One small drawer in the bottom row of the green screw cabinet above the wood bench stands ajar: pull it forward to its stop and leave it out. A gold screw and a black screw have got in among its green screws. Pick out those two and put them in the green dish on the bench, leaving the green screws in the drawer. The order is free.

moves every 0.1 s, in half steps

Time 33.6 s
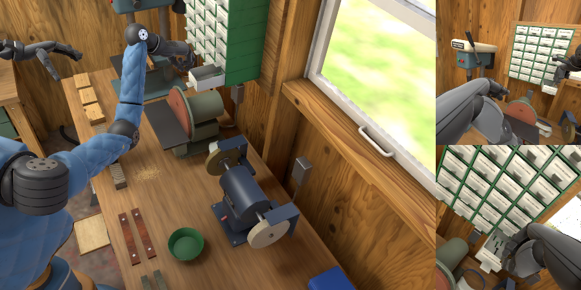C546 R473683518521597510588477542001t517541623i525560624m506557624r487542560e432693440 L376682514573566479459516410096t517513622i529394624m506393625r482393621e280709476

R439516416502500493500e491572463
R446526411502500493500
R459536411502500493500i500497499
R476546411
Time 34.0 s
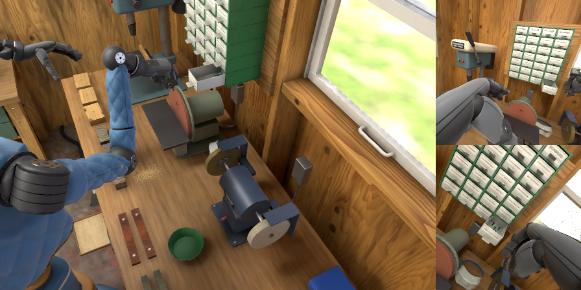C546 R460689498527595513586470542001t517541623i525560624m506557624r487542560e430710430 L375681514573566479459516410096t517513622i529394624m506393625r482393621e280709476

R491556412499498498500
R505564415
R513568419500498500500
R515568420500498500500
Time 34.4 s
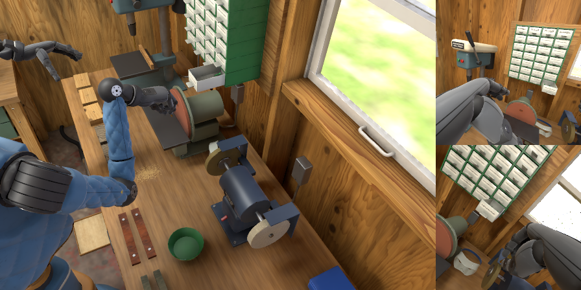C546 R460703480528595515585469543000t517541623i525560624m506557624r487542560e431725412 L375681514573566479459516410096t517513622i529394624m506393625r482393621e280709476

R515568420499498498500
R515568420499496498500
R514566421
R514566421500498500500e482530385
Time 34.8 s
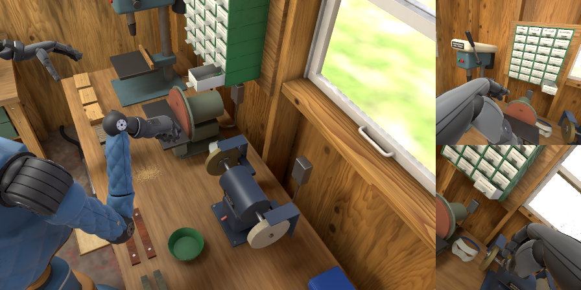C546 R464718462528595515583468545000t517541623i525560624m506557624r487542560e430735387 L376681514573566479459516410096t517513622i529394624m506393625r482393621e281709476

R514568421500498500500e475522379
R514568421499498498500e477508374
R514566421499498498500e479496372
R514566421499498498500e477484372
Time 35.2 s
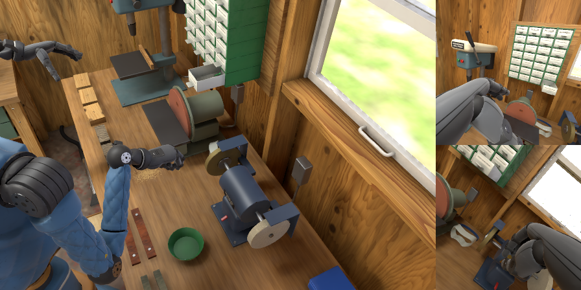C546 R467733445528595516582467547000t517541623i525560624m506557624r487542560e425737359 L376681514573566479459516410096t517513622i529394624m506393625r482393621e281709476

R514566422501498497500e474474377
R512568423502498499500e471466385
R513572425500496500500e469460396
R511576432e468460414
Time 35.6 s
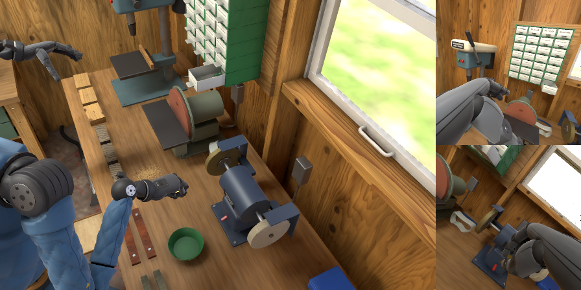C546 R470749429529594517581467548000t517541623i525560624m506557624r487542560e419730334 L376681514573566479459516410096t517513622i529394624m506393625r482393621e281709476

R510582439501498497500e465466434
R507588450e463478458
R505592462e466492483
R502590476e478502497
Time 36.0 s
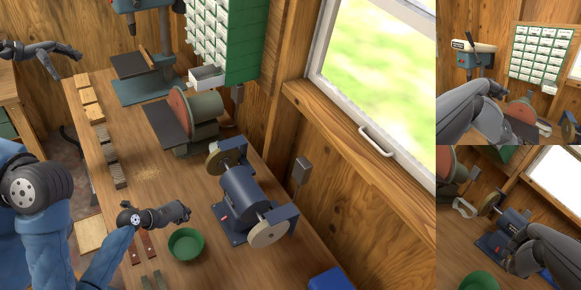C546 R472766419529594518580466549000t516541623i525560624m506557624r487542560e412724324 L376681514573566479459516410096t517513622i529394624m506393625r482393621e281709476

R500582487
R500558494e501506508
R499534496e516500503
R499514498
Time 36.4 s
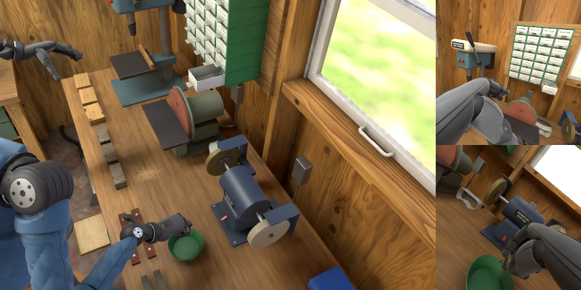C546 R472783416530594518580466549000t516541623i525560624m506557624r487542560e411725325 L376681514573566479459516410096t517513622i529394624m506393625r482393621e281709476

hold
R497498499
R497498499500498500500
hold
hold
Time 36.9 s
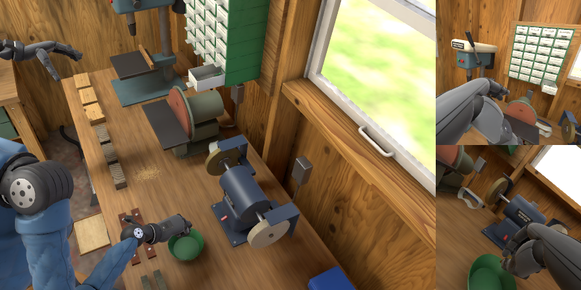C546 R472783416529594518580466550000t516541623i525560624m506557624r487542560e412725325 L376681514573566479459516410096t517513622i529394624m506393625r482393621e281709476

hold
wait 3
R500498500m500499499
hold
R499498498
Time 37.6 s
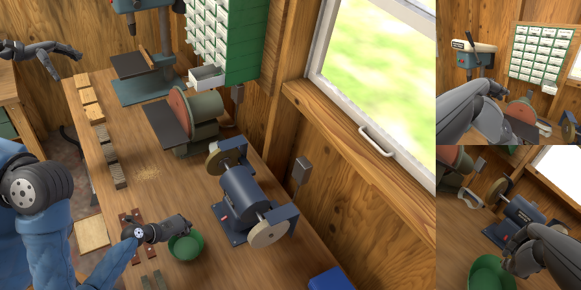C546 R473783417529594518580466550000t516541623i525560624m506556623r487542560e412725325 L376682514573566479459516410096t517513622i529394624m506393625r482393621e281709476

hold
R499504496
R497516497
R497532499
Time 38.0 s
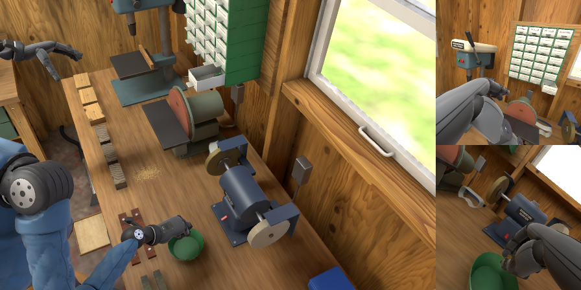C546 R472786416529594518580466550000t516541623i525560624m506556623r487542560e412726325 L376681514573566479459516410096t517513622i529394624m506393625r482393621e281709476

R497546499
R497548499e498512518
R497542497e503508514
R499536496e503508514
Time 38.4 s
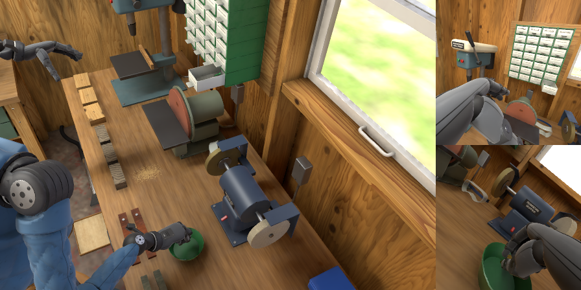C546 R472797416529594518580466550000t516541623i525560624m506556623r487542560e411728329 L376681514573566479459516410096t517513622i529394624m506393625r482393621e281709476

R497530499e503508514
R497518499e505506509
R499506498
hold
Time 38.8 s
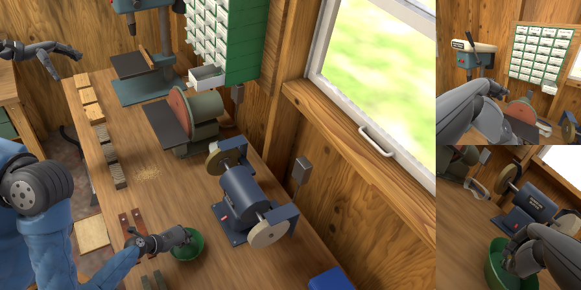C546 R472800416529594518580466550000t516541623i525560624m506556623r487542560e411729331 L376682514573566479459516410096t517513622i529394624m506393625r482393621e281709476

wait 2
Rt500501500i500499500
Rt500501500i500499500
Rt500499500i500501500m500501500
Rt500498500i500502500m500502500
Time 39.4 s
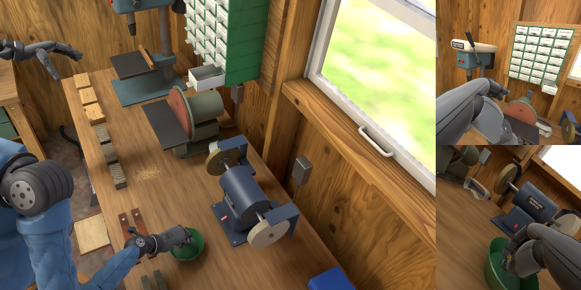C546 R472800416529594518580466550001t516541623i525560624m506557623r487542560e411729331 L376681514573566479459516410096t517513622i529394624m506393625r482393621e281709476

Rt500497500i500503500m500503500
Rt500497500i500503500m500504500
Rt500489500i501508500m500508501r500499503
Rt500489500i501506500r500499505
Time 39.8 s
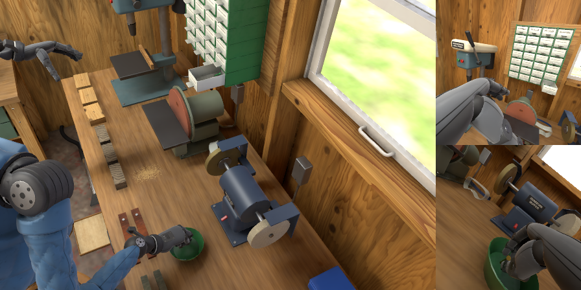C546 R472800416529594518580466550008t516538623i525563624m506560623r487542560e411729331 L376681514573566479459516410096t517513622i529394624m506393625r482393621e281709476

Ri500503500m500505501r500499505
Rt500495500i500499500r500499504
R497492499m500501500
R497480499m500501500
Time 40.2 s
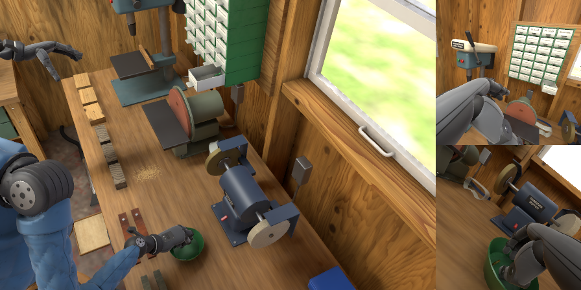C546 R472800416529594518580466550023t516527623i525567624m506566624r487540566e411729330 L376682514573566479459516410096t517513622i529394624m506393625r482393621e281709476

R499464498r500500501
R499448498
R499430498
R499414498e525474470
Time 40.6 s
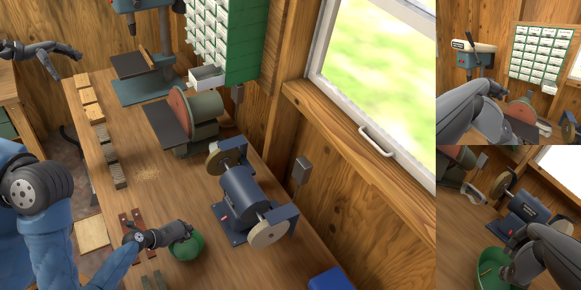C546 R472791416529594518580466550024t516527623i525567624m506567624r487540567e415725325 L376681514573566479459516410096t517513622i529394624m506393625r482393621e281709476

R498404501t501493500i501506500m500506500e526474471
R497398503t501488500i501512500m500512500e530476476
R498396511t500483500i502517500m500517500e534482488
R496400523500502500500t500482500i502518500m500518500
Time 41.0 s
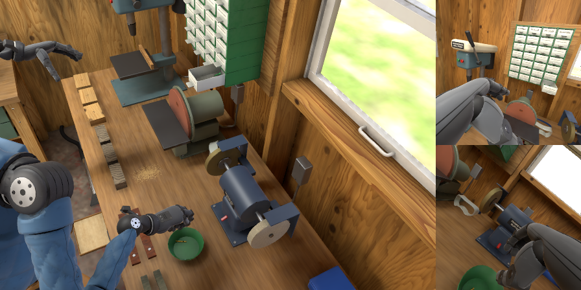C546 R472767418529594518580466550045t517516623i526578624m506578625r487540567e422720320 L376681514573566479459516410096t517513622i529394624m506393625r482393621e281709476

R491406539t500481500i502518500m500518500
R488412553500502500500t500483500i502517500m500518500
R487420564498502501500t500485499i501513500m500518500e534542577
R486426571499504503500t500488498i501508500
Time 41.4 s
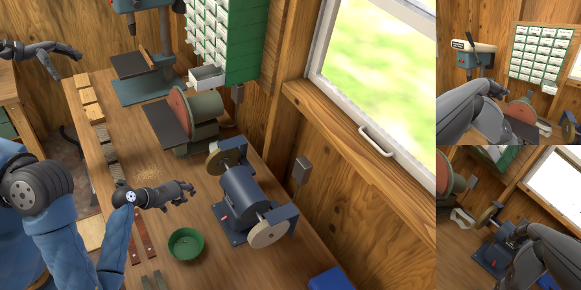C546 R470751427529594517581466548085t517497624i528598625m506598625r487540567e430725331 L376682514573566479459516410096t517513622i529394624m506393625r482393621e281709476

R484428574
R484428574500502500500i500503499
R484430574500502500500
R484430574501504502500e498526639
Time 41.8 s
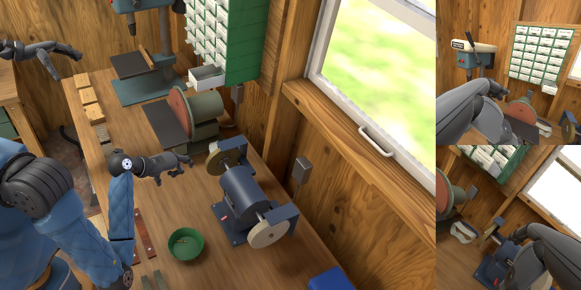C546 R467733446529594516582467547096t517487622i529603624m506607625r487540567e436733356 L376681514573566479459516410096t517513622i529394624m506393625r482393621e281709476

R484430574499504503500i500503499e463526650
R483428576e461510649
R483428576500502500500e484488636
R484428574500502500500
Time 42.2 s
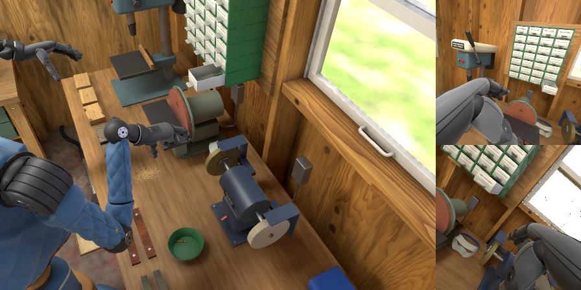C546 R463718463528595515584469545096t517487622i529606624m506607625r487540567e430735388 L375682514573566479460516410096t517513622i529394624m506393625r482393621e281709476

R486430573500502500500
R486430573501504502500
R484428572501504502500
R484428572
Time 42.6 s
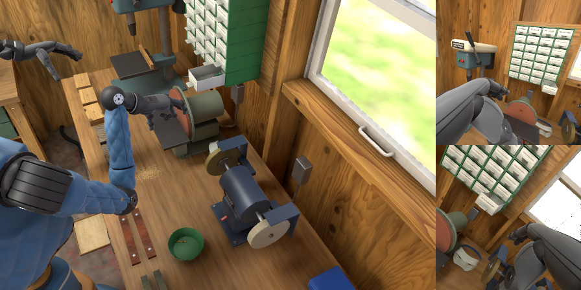C546 R461705477527595514585470543096t517487622i529606624m506607625r487540567e431724412 L376681514573566479459516410096t517513622i529394624m506393625r482393621e281709476

R489432576500502500500
R495436580501502502500
R507448583502502499500
R525464585504502492500
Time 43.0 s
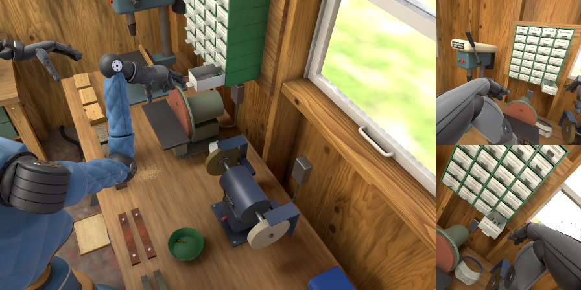C546 R460690498527595512586470541096t517487622i529606624m506607625r487540567e430710430 L375682514573566479460516410096t517513622i529394624m506393625r482393621e281709476

R540480586507500489500
R550494584509500488500
R554504578509500488500
R551506571507498489500
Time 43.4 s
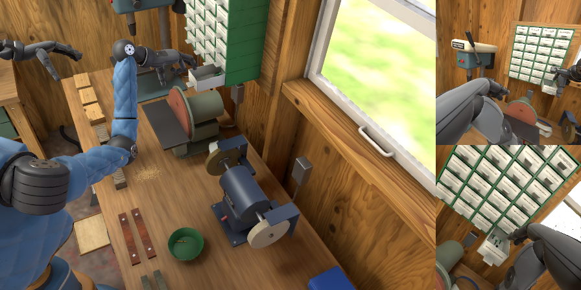C546 R470688517535592515584462539096t517487622i529606624m506607625r487540567e431700436 L375682514573566479460516410096t517513622i529394624m506393625r482393621e280709476

R541504555507498491500
R528504537506500493500
R517502517
hold
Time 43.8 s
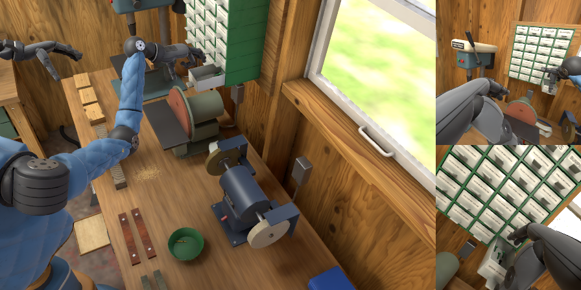C546 R476689526539590518582457539096t517487622i529606624m506607625r487540567e432695439 L375682514573566479459516410096t517513622i529394624m506393625r482393621e280709476

R501498497
hold
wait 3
R501498496
hold
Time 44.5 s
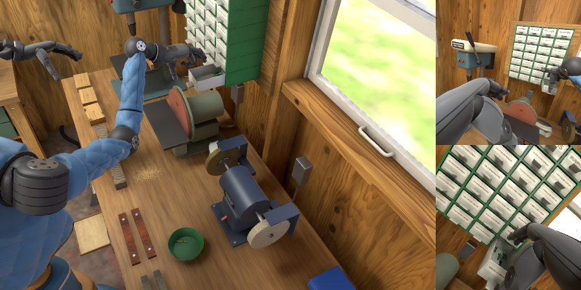C546 R477689526539590518582457539096t517487622i529606624m506607625r487540567e432695439 L375682514573566479459516410096t517513622i529394624m506393625r482393621e280709476

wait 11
Rt504502501i500502499
Rt530520503i501509496m500507499r500500505
Rt555550492i503525485m500522494r500506529
Rt556578472i504533478m500537484r497544552
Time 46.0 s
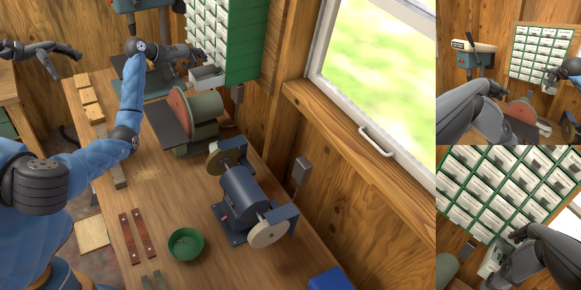C546 R477689526539590518582457539094t546504624i530614620m506615624r487539575e432695439 L375681514573566479459516410096t517513622i529394624m506393625r482393621e280709476

Rt524590455i503528477m500535480r492595531
Rt491572459m500518488r491598500
Rt478541476m500509492
Rt486514493i500503496m500505495r498515490
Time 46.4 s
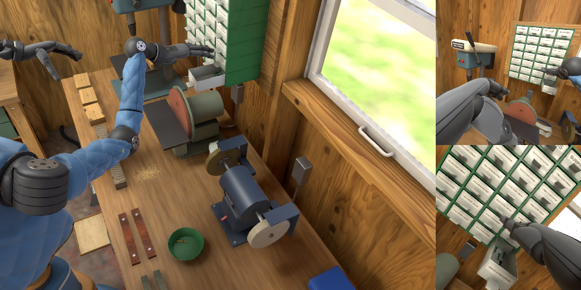C546 R477689526539590518582457539030t568597577i533639601m506648606r479640602e432695439 L375681514573566479459516410096t517513622i529394624m506393625r482393621e280709476

Rt493504499i498487508m500496503r500498501
Rt500499501i496463512m500471514r502480512
Rt503496503i495451507m500447513r504459511
Ri496458494m500449501r505450502
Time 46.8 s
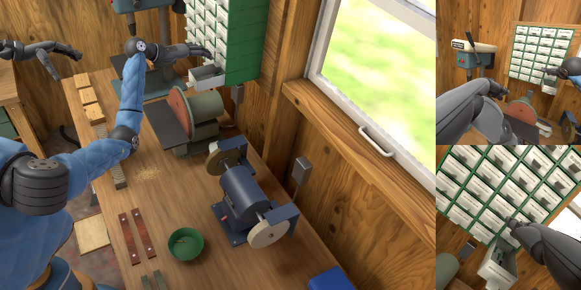C546 R477689526539590518582457539000t563599576i529604614m506622618r481620612e432695439 L375682514573566479459516410096t517513622i529394624m506393625r482393621e280709476

Rt504496503m500466495r504460494
Rm500485496r502480494
Ri500497498m500492498r501492497
Rm500496498r500497498
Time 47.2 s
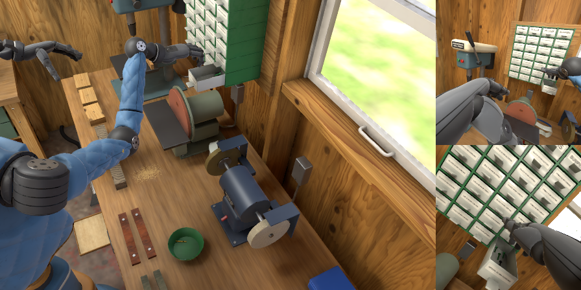C546 R477689526539590518582457539000t567595579i527582605m506587613r484581607e432695439 L375681514573566479459516410096t517513622i529394624m506393625r482393621e280709476

R501500497
R506508500504500505500
R514520503509498512500
R524532508513498519500
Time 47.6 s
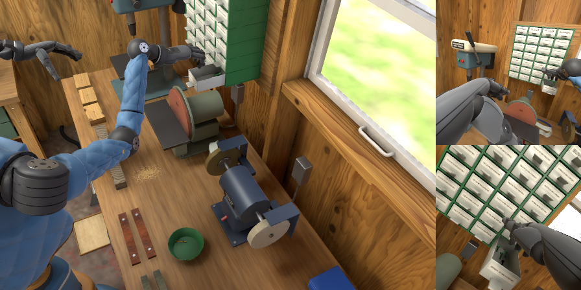C546 R478692527535591521583459538000t567595579i527581604m506585611r484579605e433696438 L375681514573566479459516410096t517513622i529394624m506393625r482393621e280709476

R527544509511500519500
R522552509505500515500
R515550505502498510500e512502493
R509542501498498507500e509500497
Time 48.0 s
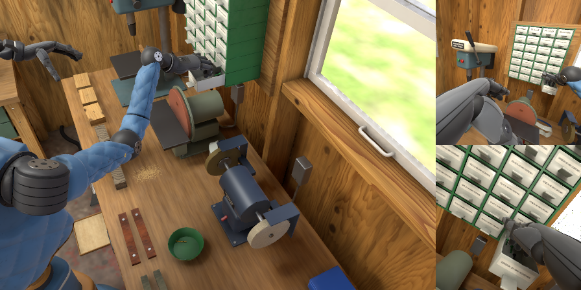C546 R483703530524594526587468537000t567595579i527581604m506585611r484579605e434697437 L376681514573566479459516410096t517513622i529394624m506393625r482393621e280709476

R504530499498500505500
R499524496498500505500
R499514498
R498506501
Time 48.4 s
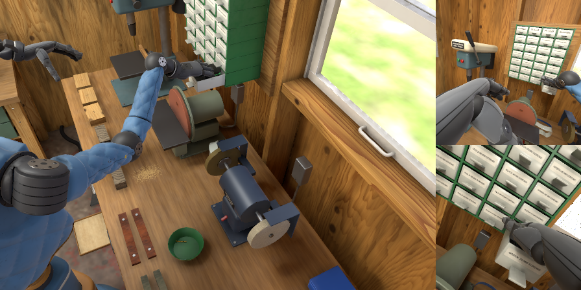C546 R483709530520595524588471537000t567595579i527581604m506585611r484579605e434698437 L375682514573566479459516410096t517513622i529394624m506393625r482393621e280709476

R496498501
R494498502
R495498504
R497498503
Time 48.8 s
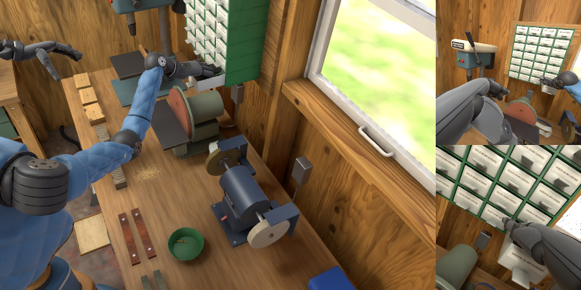C546 R483709531521595524588471537000t567595579i527581604m506585611r484579605e434697437 L375681514573566479459516410096t517513622i529394624m506393625r482393621e280709476

R496498501
hold
hold
R499488496
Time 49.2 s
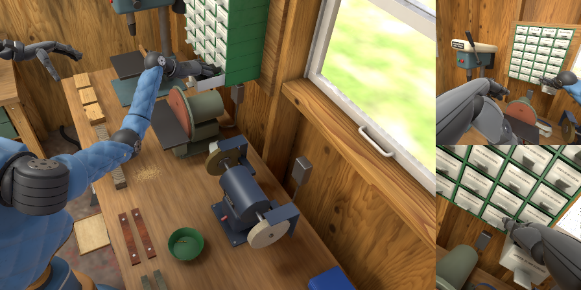C546 R483709532521595524588471537000t567595579i527581604m506585611r484579605e434697438 L376681514573566479459516410096t517513622i529394624m506393625r482393621e280709476

R500480494
R502478493501500496500
R505486492498500490500
R509496490497500480500
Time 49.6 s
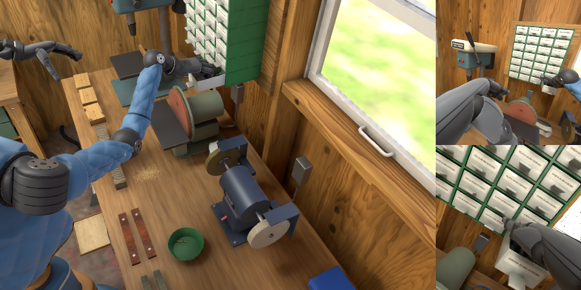C546 R483706531524594524587468537000t567595579i527581604m506585611r484579605e434696438 L375681514573566479459516410096t517513622i529394624m506393625r482393621e280709476

R512502491497502474500
R510506492497502474500
R510506492496502478500
R509506495497500486500
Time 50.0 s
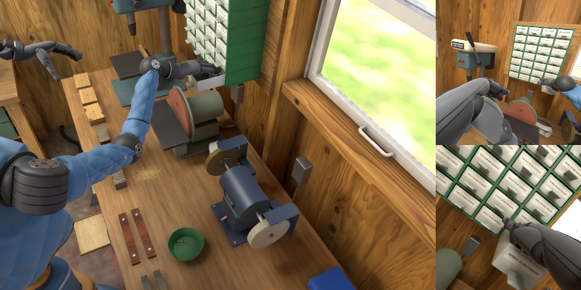C546 R486708530541589521580454538000t567595579i527581604m506585611r484579605e434700435 L375682514573566479459516410096t517513622i529394624m506393625r482393621e280709476

R508506497
R503508497499500503500
R501506497498500505500
R497504497496500508500
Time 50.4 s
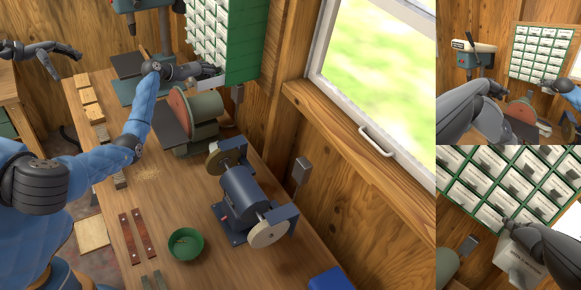C546 R488709530542589520580454538000t567595579i527581604m506585610r484579605e435699435 L375681514573566479459516410096t517513622i529394624m506393625r482393621e280709476

R497504497496500508500
R497504497496500508500
R497506497495500510500
R493506494494500513500m500498501
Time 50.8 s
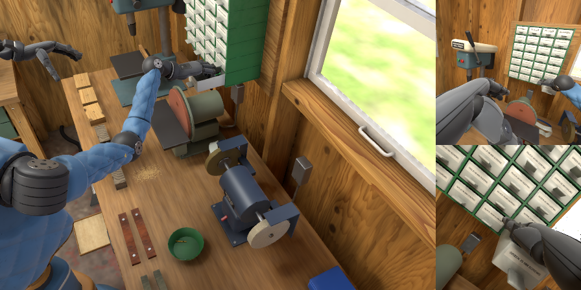C546 R487709530537591518582459539000t567595579i527581604m506587610r484579605e435697437 L375681514573566479459516410096t517513622i529394624m506393625r482393621e280709476

R489506493494500513500
R486506492494500513500m500496502
R488506490493500515500m500495501
R490506491494500513500
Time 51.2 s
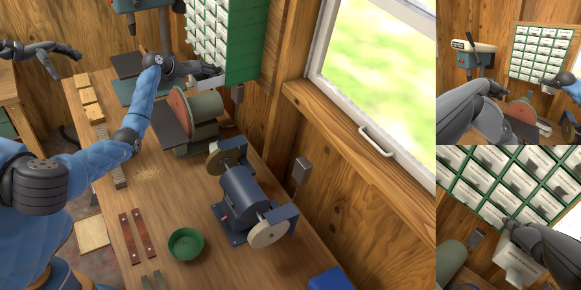C546 R485708529530594514585467541000t567595579i527581604m506587611r484579605e434696438 L375682514573566479459516410096t517513622i529394624m506393625r482393621e280709476

R491510493m500494501
R491510493496500508500
R491508493
R493504494
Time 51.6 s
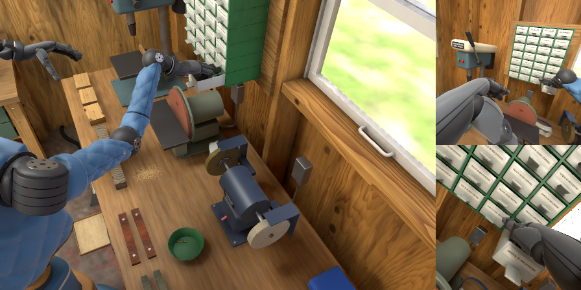C546 R483708528527596513586471541000t567595579i527581604m506584610r484579605e434695438 L375681514573566479459516410096t517513622i529394624m506393625r482393621e280709476

R498496494
R499490496
R499484498m500499501
R497478497m500502500
